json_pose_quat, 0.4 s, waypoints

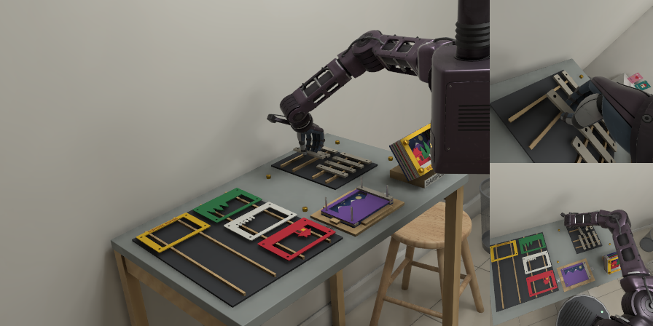R 473 -475 50, 5 -2 -100, -32 -95 0, 12, tips 14 27 104, 18 52 105, 3 50 106, -11 48 103, -23 47 91. Base. Camera 147 1231 834, 27 -87 -42, -96 -24 -11
{"arm": {"position": [0.473, -0.475, 0.050], "rotation": [0.007, 0.987, -0.160, 0.027], "gripper": 0.012, "thumb": [0.014, 0.027, 0.104], "index": [0.018, 0.052, 0.105], "middle": [0.003, 0.050, 0.106], "ring": [-0.011, 0.048, 0.103], "little": [-0.023, 0.047, 0.091]}, "base": [0.000, 0.000, 0.000]}

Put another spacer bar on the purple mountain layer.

{"arm": {"position": [0.451, -0.423, 0.059], "rotation": [-0.001, 0.998, 0.061, 0.026], "gripper": 0.000, "thumb": [0.013, 0.038, 0.101], "index": [0.017, 0.045, 0.103], "middle": [0.003, 0.047, 0.105], "ring": [-0.010, 0.045, 0.102]}}
